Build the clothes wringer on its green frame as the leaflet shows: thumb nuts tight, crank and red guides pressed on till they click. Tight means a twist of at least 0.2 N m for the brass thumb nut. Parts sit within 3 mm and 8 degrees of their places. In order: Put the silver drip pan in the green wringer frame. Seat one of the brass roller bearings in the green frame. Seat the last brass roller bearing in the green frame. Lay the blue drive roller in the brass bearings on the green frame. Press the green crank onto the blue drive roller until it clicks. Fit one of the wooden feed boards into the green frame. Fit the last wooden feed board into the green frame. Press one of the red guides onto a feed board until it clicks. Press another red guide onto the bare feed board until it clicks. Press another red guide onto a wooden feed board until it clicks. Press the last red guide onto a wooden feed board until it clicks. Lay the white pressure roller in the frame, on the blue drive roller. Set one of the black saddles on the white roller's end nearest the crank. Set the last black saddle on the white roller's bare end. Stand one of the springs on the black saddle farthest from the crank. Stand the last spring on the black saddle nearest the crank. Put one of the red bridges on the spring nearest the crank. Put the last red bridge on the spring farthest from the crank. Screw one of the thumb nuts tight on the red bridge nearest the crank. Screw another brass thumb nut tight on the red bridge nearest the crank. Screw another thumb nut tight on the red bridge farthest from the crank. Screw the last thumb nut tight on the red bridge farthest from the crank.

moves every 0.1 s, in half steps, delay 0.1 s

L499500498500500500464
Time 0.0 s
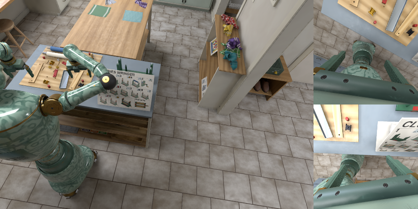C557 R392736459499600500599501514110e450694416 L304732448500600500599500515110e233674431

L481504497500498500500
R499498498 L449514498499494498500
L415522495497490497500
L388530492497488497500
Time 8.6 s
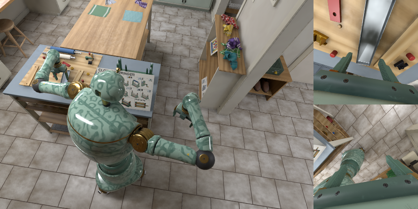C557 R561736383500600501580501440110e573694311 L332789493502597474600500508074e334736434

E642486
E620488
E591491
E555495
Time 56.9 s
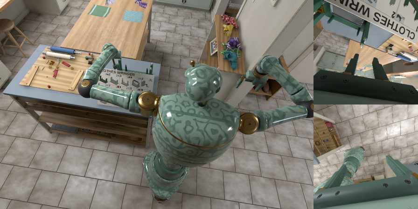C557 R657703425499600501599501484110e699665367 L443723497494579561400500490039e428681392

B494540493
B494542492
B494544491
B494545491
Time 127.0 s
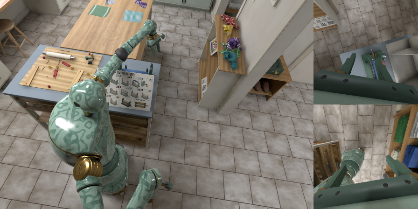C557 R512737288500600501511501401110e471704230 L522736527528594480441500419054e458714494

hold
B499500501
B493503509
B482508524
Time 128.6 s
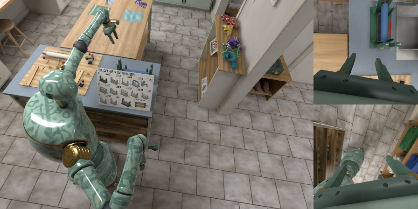C557 R496738326500600501541501409110e473705259 L435736557532594490468500405054e382714507

L492500501 B467525552
B467525552
B470523548
B476519539
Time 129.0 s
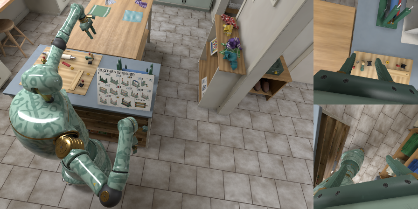C557 R483737347500600501554501416110e471704277 L388736566534594494482500402054e344714509

B484513526
B493506512
hold
hold
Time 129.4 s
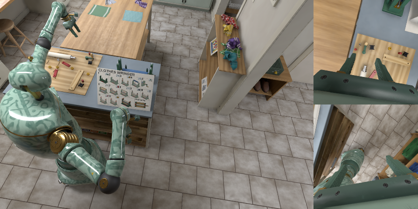C557 R474737358500600501560500420110e470704287 L362736569535594497490500400054e324714507

hold
hold
hold
hold
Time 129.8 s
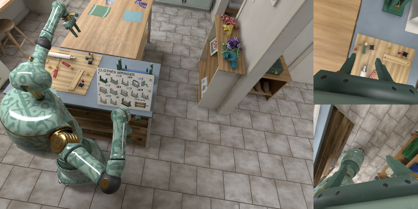C557 R475737357500600501560501420110e470704287 L362736568534594497490500400054e324714507

L502524498
L500554500
L500580500
L502594500
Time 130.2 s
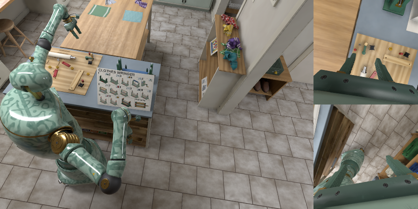C557 R475737357500600501560501420110e470705287 L363741568534594497490500400054e322717507

L502602498
L500602498
L502602498
L502600500500502500500
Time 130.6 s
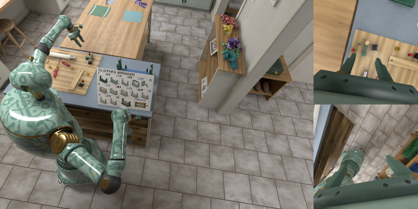C557 R475737357500600501560501420110e470705287 L363763568534594497491500400054e316727505

L502588500
L502568500
L500546500
L500530500
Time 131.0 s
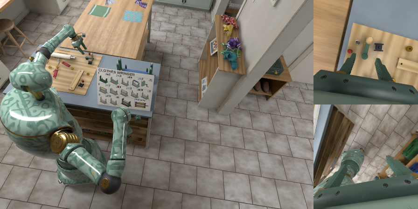C557 R475737357500600501560501420110e470705287 L364781568534594496490500401054e316734504

L500514498
L500504498
hold
hold
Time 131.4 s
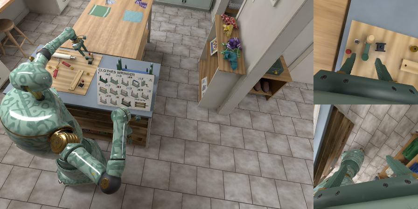C557 R475737357500600501560501420110e470704287 L364786568534594497490500401054e316735503

L498514500500500500488
L494530500500502500500
L494544498498504498500
L496548498
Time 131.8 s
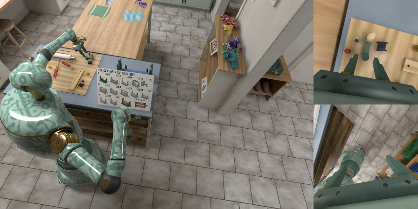C557 R475737357500600501560501420110e470704287 L363790568534594496489500401042e317736503

L498544500
L500532500
L500520500
L500512500
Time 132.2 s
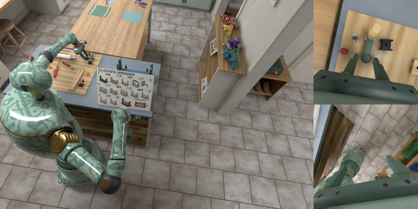C557 R475737357500600501560501420110e470705287 L363798568535594495488499401042e319740503

L500506500
hold
hold
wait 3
L498498500
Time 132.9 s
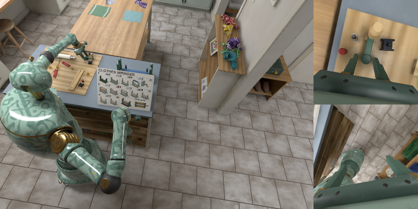C557 R475737357500600501560501420110e470704287 L363800568534594495488499401042e320741502

hold
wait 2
L500500500500500500460
L500500500500500500460
L498500500500500500474
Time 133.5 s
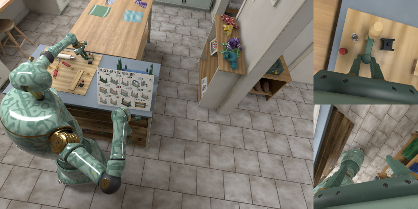C557 R475737357500600501560501420110e470704287 L363800568534594495488499401025e320740503

hold
L498486500
L498464498
L500436498
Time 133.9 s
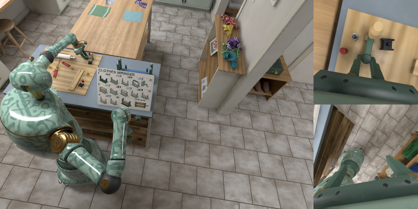C557 R475737357500600501560501420110e470705287 L363798568534594495488499401025e319740503

L500416498
L500406498
L500402498
L500402498
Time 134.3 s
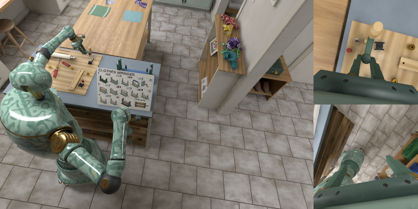C557 R475737357500600501560501420110e470704287 L363778568534594496488500401025e316732504

L498402500
L498404500
L500404498
L500412498
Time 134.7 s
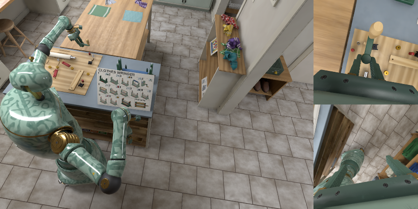C557 R475737357500600501560501420110e470704287 L363759568535594495488500401025e317727505

L500426498
L500444500
L500462500
L500478500
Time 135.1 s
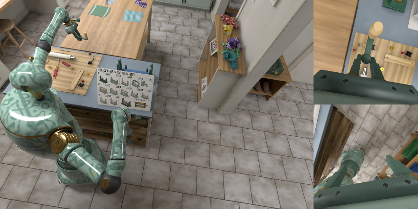C557 R475737357500600501560501420110e470704287 L363745568535594495488499401025e321720507

hold
hold
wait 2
B501498501
B503495502
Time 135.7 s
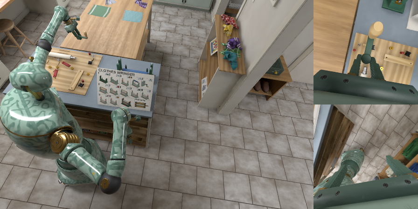C557 R475737357500600501560501420110e470704287 L363744568534594495488499401025e322719507

B505492503
B506490504
L500498498 B508487504
B510484505
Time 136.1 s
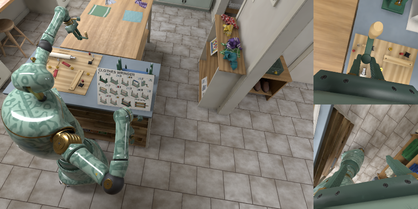C557 R479737357500600501561501421110e475705286 L365744566534594496489499401025e325719504

B511482506
B513480507
B515477508
B516474509
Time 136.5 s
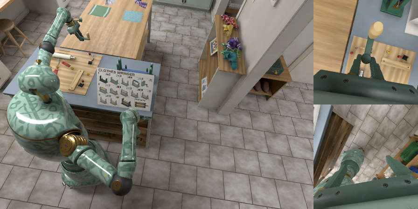C557 R488737356500600501563501422110e487704285 L370743563535594496491499400025e332719500

B517472509
B518470510
B520468511
B522466512
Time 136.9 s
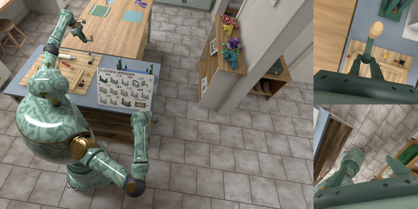C557 R500737354500600501564501424110e498704284 L377743559535594497493499400025e339719496

B523464512
B524462513
B525460514
B526458514
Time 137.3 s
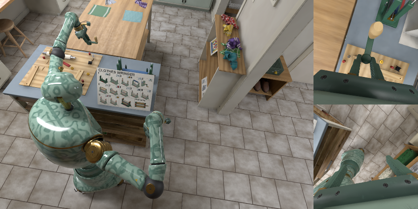C557 R518737353500600501567501426110e518704283 L387744553535594498497499400025e352719489

B527456515
B528455515
B530454516
B530453516
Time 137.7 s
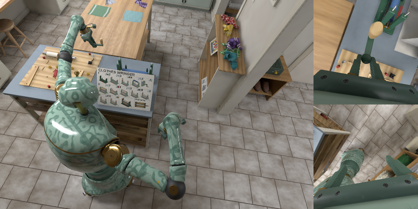C557 R539737353500600501570501429110e542704282 L399743546535594500501499400025e367719480

B531451517
B531450517
B532450517
B532449517
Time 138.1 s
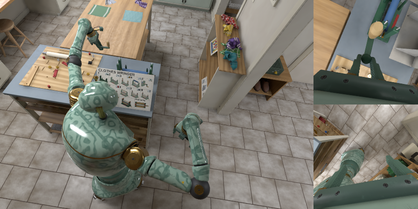C557 R562737353500600501574501433110e569704283 L413743540535594502506499400025e384719472

B533448518
B533448518
B534447518
B534447518
